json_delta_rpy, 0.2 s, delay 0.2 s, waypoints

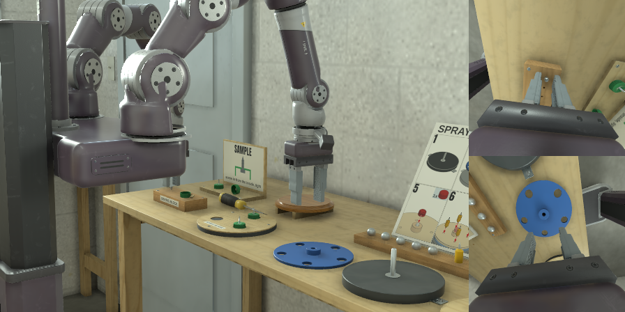R 403 -235 128, 0 0 -100, -99 14 0, 48. L 424 373 54, -1 -1 -100, 100 1 -1, 24. Base. Camera -526 -1237 447, 58 80 -17, 81 -59 1

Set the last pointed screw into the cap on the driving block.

{"right": {"position": {"x": -0.5, "y": -0.7, "z": 0.3}, "rotation": {"roll": 0.0, "pitch": 0.1, "yaw": -0.2}}, "left": {"position": {"x": 0.0, "y": 0.0, "z": -4.0}, "rotation": {"roll": 0.3, "pitch": -0.2, "yaw": 0.0}}, "base": {"forward": 0.4, "left": 0.2, "turn_left": 0.0}}
